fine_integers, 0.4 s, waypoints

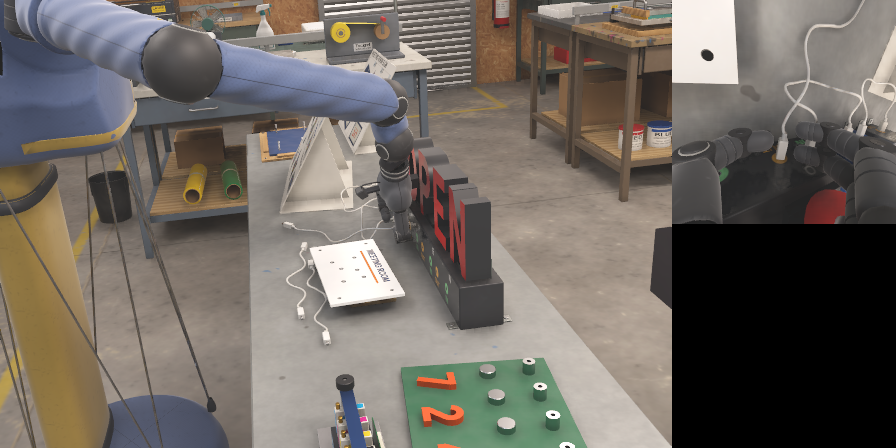R 765 -341 43, 6 48 -87, -6 87 48, 24, tips 0 -24 159, 15 22 160, -15 23 160. Base. Camera 497 -1861 673, 8 93 -37, 99 -12 -8
76517,-34058,4339,-729,29700,7661,2391,0,-2373,15870,1517,2232,15993,-1517,2304,15993,0,0,0

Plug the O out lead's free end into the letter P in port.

70868,-34594,8034,-2255,28604,4216,2368,0,-2364,15871,1517,2219,16001,-1517,2277,15979,6,2,2
